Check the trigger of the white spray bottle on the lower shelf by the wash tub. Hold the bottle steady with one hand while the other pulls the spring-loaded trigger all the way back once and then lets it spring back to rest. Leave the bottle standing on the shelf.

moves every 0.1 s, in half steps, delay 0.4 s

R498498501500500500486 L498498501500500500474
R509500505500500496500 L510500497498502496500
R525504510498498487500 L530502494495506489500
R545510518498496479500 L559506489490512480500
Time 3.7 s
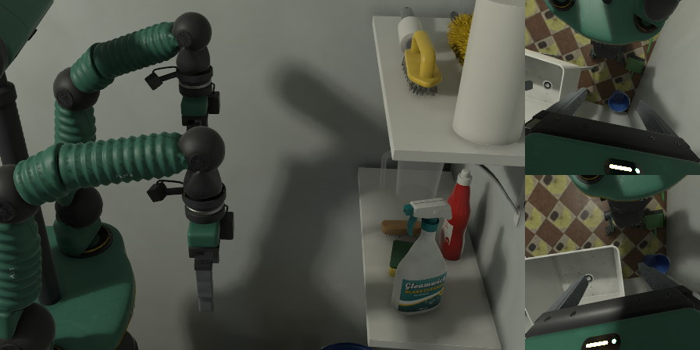C534 R474693452500600500501500600110e399644452 L465674526500600500501500600110e400644547

R563516525499494471500 L581510484487516473500
R575520530500494469500 L596512482487518469500
R580520532499494467500 L602512481486518467500
R580518532499492467500 L605512482483518466500
R581518534501492466500 L605512482483518466500
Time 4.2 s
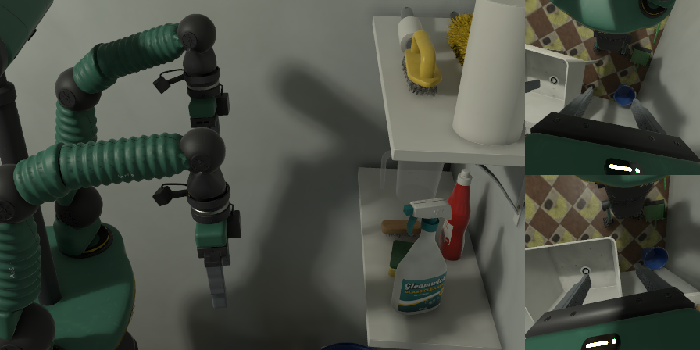C534 R481695455510599499499501600096e398644452 L474675524509599495507504600084e402644547

R582518535502494463500 L606510484485518465500
R581518534502494463500 L607510481485518465500
R579518534503492465500 L607508481485518465500
R579518534504492467500 L604508480485518465500
R579516533506492466500 L602508481485518465500
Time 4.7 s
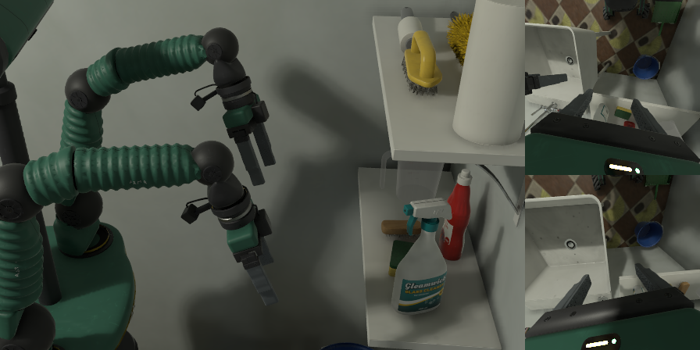C534 R503701463538593501493502600096e400644453 L501679519534592479526513596084e406645547

R574514533505492464500 L597506479483518466500
R570512530505492464500 L592506479483518466500
R568512529506492466500 L588504479483518466500
R565512528508492467500 L583504479485518465500
R562510525508492467500 L576502478485518465500
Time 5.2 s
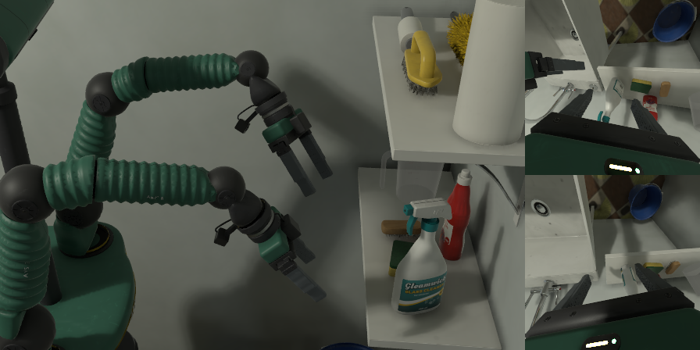C534 R524706472563578507488501599096e404645453 L529683514553575460546514588084e416648549

R556508524507490465500 L566502476484518468500
R551506522508490467500 L557500476484518468500
R544504516507492470500 L547498477484516468500
R536504514506492472500 L536498478486514471500
R523500511506494477500 L522496482489512477500
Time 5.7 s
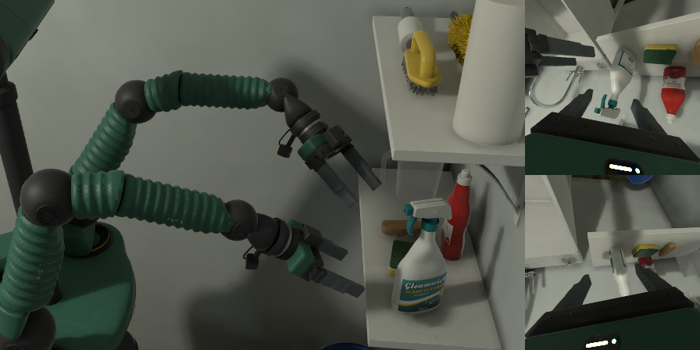C534 R542710479581556516481501598096e412647454 L551685508562552442564510577084e429654553

R514498506506494481500 L514494487491510482500
R506496504 L505494491494506487500
L500496496
R498496501501500497500
hold
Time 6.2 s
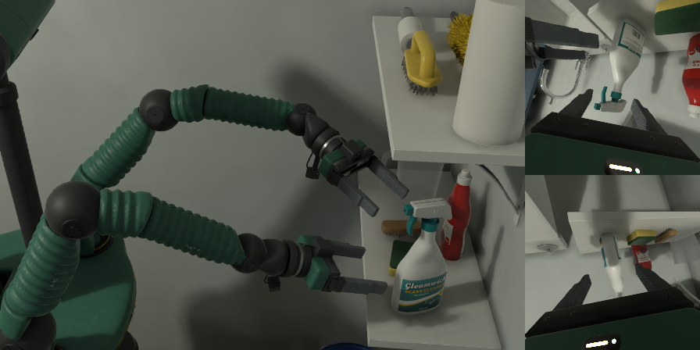C534 R552712483591534524474500597096e422651451 L562686502563530428575502566084e440663560

hold
R499496498
hold
hold
L495494498
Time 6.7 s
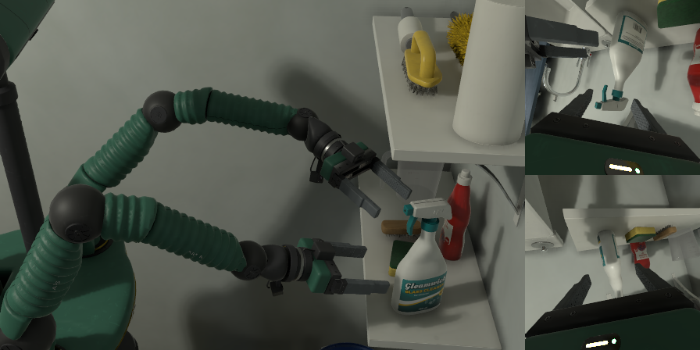C534 R553712484592531526473500596096e424652450 L562686502563526427576500565084e442665562

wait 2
L496496500
hold
R500498500
R513504505
R533514508
R553524512
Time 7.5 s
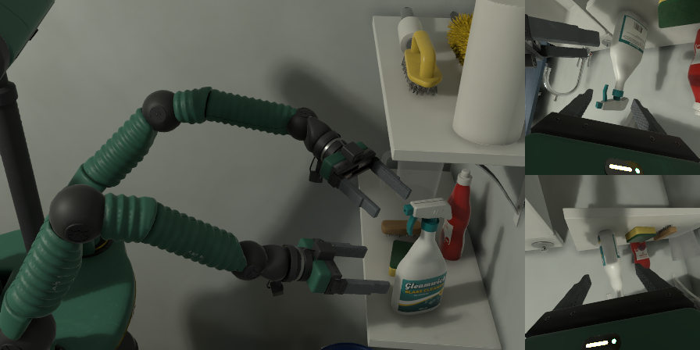C534 R553712483592531526473500596096e424652450 L562685501563526427576500565084e441664562

R566526517500498500500
R570524519
R571524521
R562520518
R553516516500500500488
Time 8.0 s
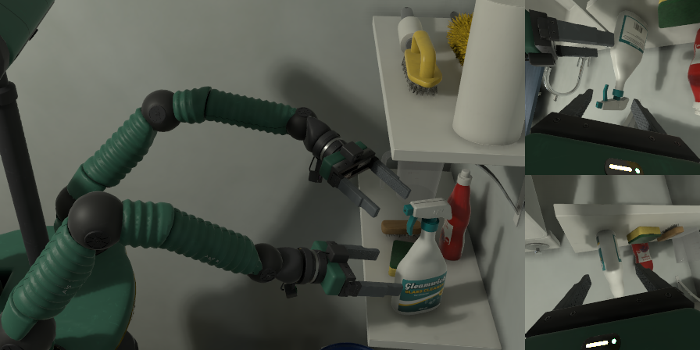C534 R562716486591531526473500596096e431656451 L562685501563526427576500565084e441664562

R538510510
R526506507
R513500503
R503498501
hold
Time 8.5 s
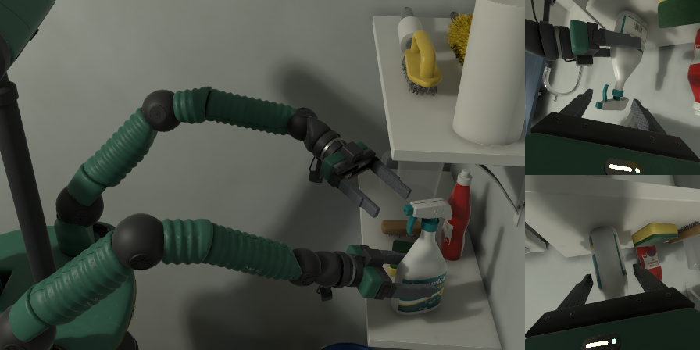C534 R579722490591532527472500596084e446669453 L562685501563526427576500565084e441664562

R497496499500500500460
R497496499500500500460
R497496499500500500460
R497496499502500499460
R497496499501500497490
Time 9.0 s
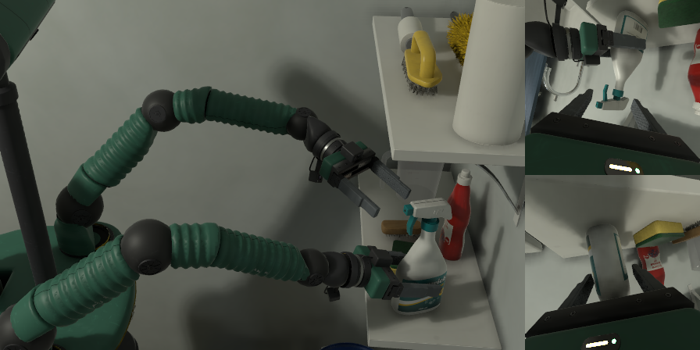C534 R582723491591532527472500596084e449673454 L562685501563526427576500565084e441664562

R497496499499500498490
R497496499500500500490
hold
hold
hold
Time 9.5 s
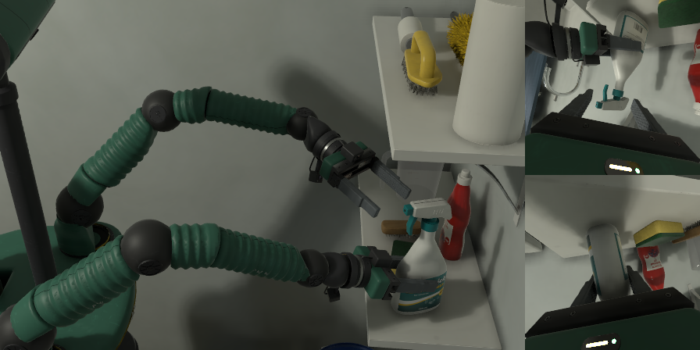C534 R582723491591531527472500596056e449673454 L562685501563526427576500565084e441664562

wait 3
R496494500
R496492500
hold
hold
L511506486
L529516468
L545524451499498498500
L552524443
L547518446
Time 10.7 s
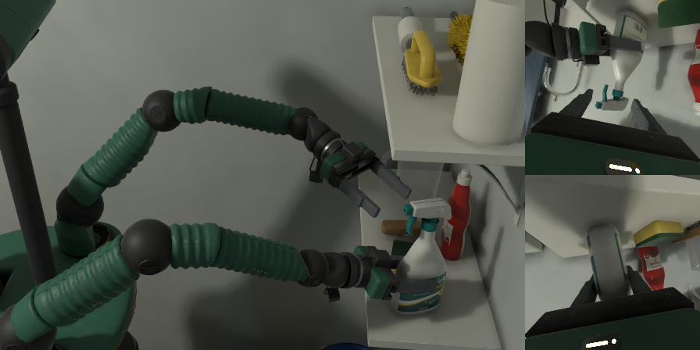C534 R582723491591531527472500596056e448672454 L562685501563526427576500565084e441664562

L534512456
L521506470
L512502479
L504500489
L498496496
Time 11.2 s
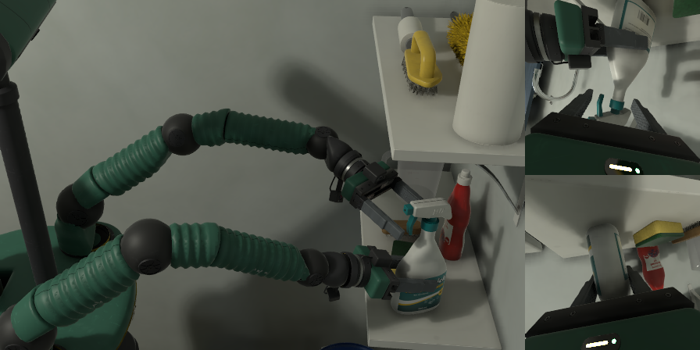C534 R582723491591531527472500596056e448672454 L574691490563526427576500565084e453677553

hold
L494496501500500500477
hold
L496496500
hold
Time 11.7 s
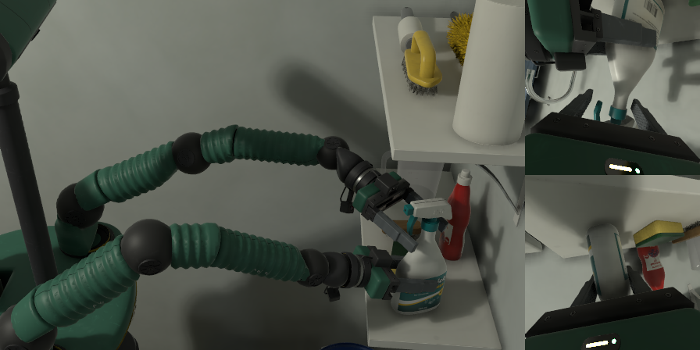C534 R582723491591531527472500596056e448672454 L578693485563526427576500566084e457684548

L496496502500498500490
L496496502
L495494503498502501490
L496496500498502501490
L496496500498502501490
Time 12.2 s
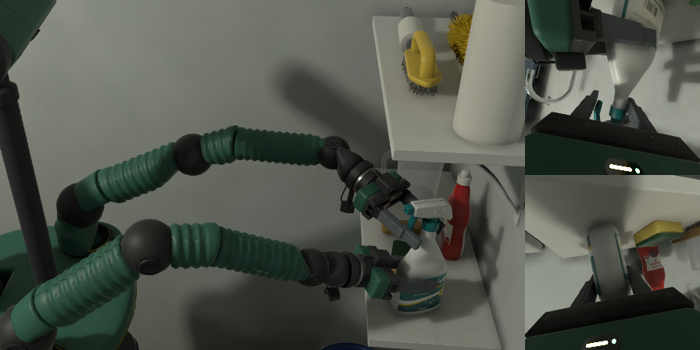C534 R582723491591532527472500596056e448672454 L578693485563526427576500565062e457684548

hold
hold
hold
hold
hold
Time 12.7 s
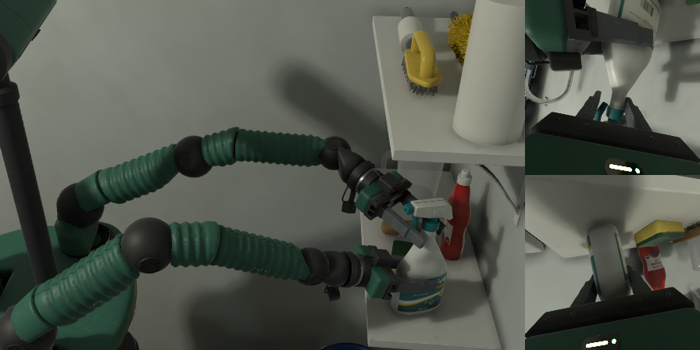C534 R582723491591532526473500596056e448672455 L579693485564526428575499567050e458685547

L491494500498502501500
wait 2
L488494499498502501510
L486494498498502501520
L487496500
R496494497 L488498499500500500514
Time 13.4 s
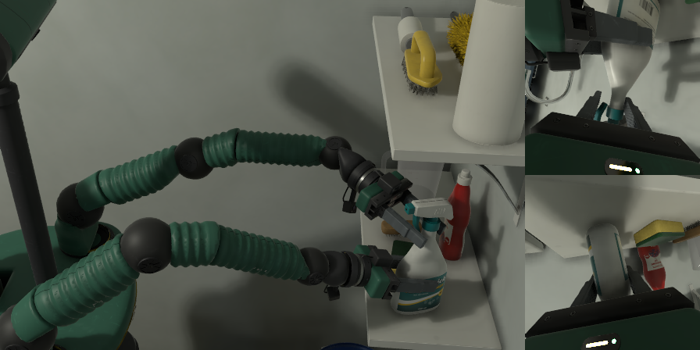C534 R582723491591532526473500596056e448672454 L580693485564526428575499566050e458686547

L491498500
hold
hold
R496494500500500500540 L493498504
L484494512
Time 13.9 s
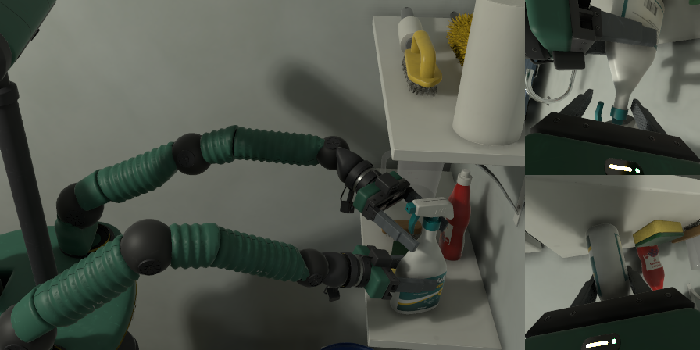C534 R582722491591531527472500596056e448672454 L578693485564525427575500566084e457684548

L474486524
L463480538
L457480548
R493496499 L449478554
R485492496 L445478556
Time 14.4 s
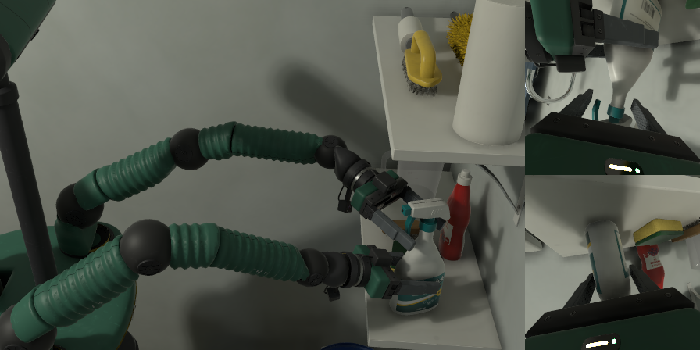C534 R581722491591531527472500596080e448672453 L576692486564525427575500566084e456681549

R462484490 L448478552
R438476482 L454480547
R419468475 L461482539
R406464473 L467484532
R407466474 L474486524
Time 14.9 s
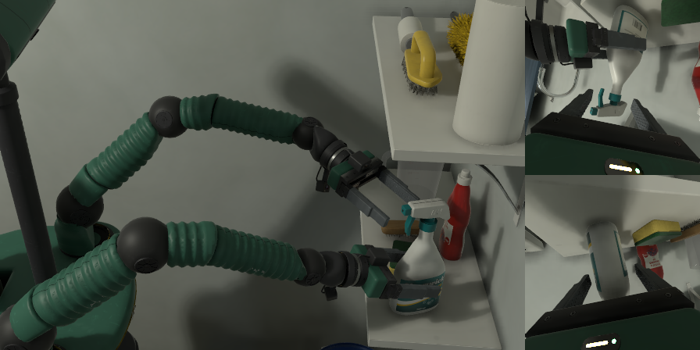C534 R579721490591531527472500596096e447671453 L565688500564525428575500566084e444668561

R416470474 L480490519
R435476481 L486494513
R454482487 L490496507
R475490494
L498496501
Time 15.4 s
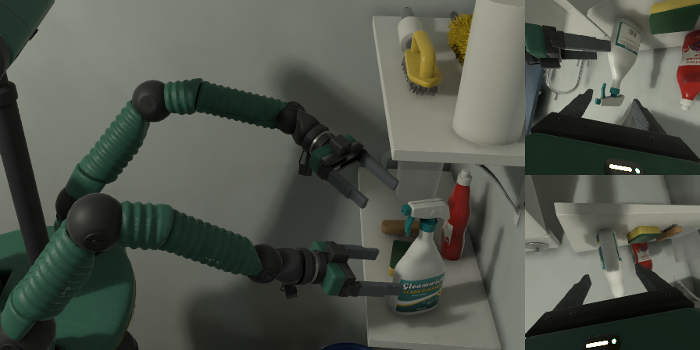C534 R557714484591531527472500596096e430656449 L556684509564525428575500566084e435661566

R499498498
hold
hold
hold
hold
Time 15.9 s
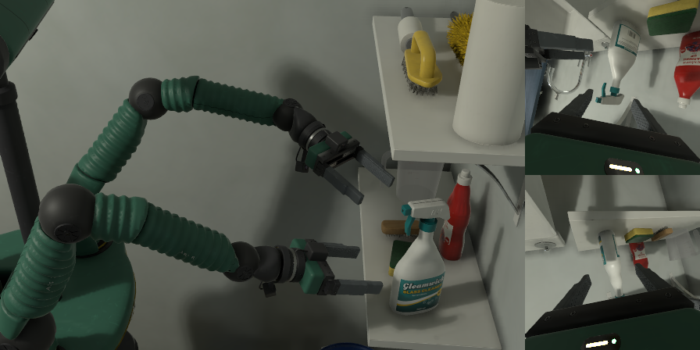C534 R549711482591531527472500596096e421651448 L555684510564526427575500566084e434660567

hold
hold
hold
hold
hold
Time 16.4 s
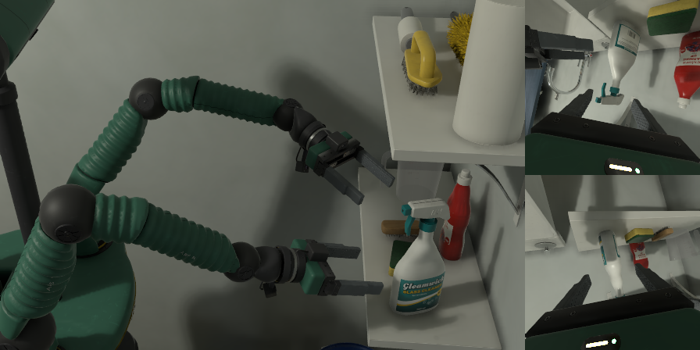C534 R550711482591531527472500596096e421651448 L555684510564526427575500566084e434660567

hold
hold
hold
hold
hold
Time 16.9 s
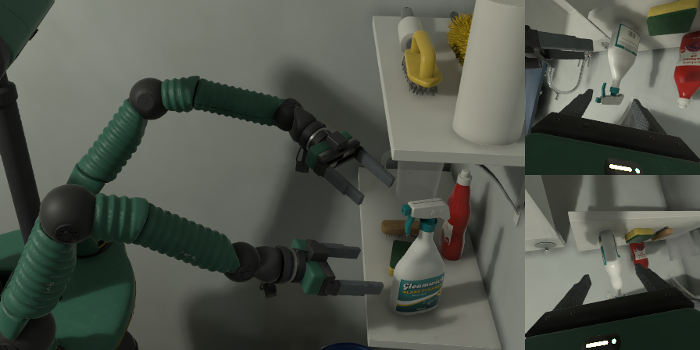C534 R550711482591531527472500596096e421651448 L555684510564526427575500566084e434660567

done
